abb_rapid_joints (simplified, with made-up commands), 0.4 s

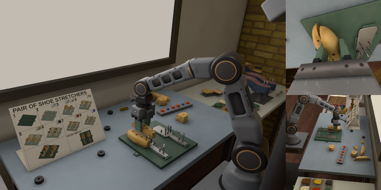R joints -17 18 103 1 59 18, 480 131 72, 0 1 -100, -2 -100 -1, 35. Torso joints 327. Base. Camera -139 751 600, 65 -65 -40, -69 -73 5
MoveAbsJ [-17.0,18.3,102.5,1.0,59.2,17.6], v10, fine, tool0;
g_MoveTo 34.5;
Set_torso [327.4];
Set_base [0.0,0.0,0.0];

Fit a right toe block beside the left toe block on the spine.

MoveAbsJ [-16.8,18.9,103.3,1.0,57.8,18.9], v20, fine, tool0;
g_MoveTo 23.5;
